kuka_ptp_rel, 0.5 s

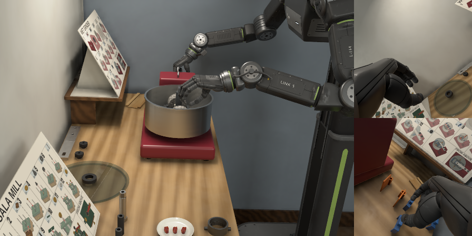R joints 6 43 -10 74 71 -45 -26, 489 -388 125, -2 20 -98, 98 21 2, 20, tips 13 16 104, 13 62 105, 5 37 62, -8 34 55, -18 33 51. L joints -14 39 0 121 3 -34 36, 501 309 304, 57 0 -82, -82 0 -57, 22, tips 12 -22 104, 18 -57 106, 3 -57 106, -11 -58 102, -23 -59 92. Torso joints 923. Base. Camera 590 1560 795, -4 -91 -40, -100 3 5

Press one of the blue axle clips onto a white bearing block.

R: PTP_REL {A1 2.50, A2 -1.72, A3 -0.33, A4 -7.08, A5 2.97, A6 -0.13, A7 -6.56}
R: GRIP(19.9)
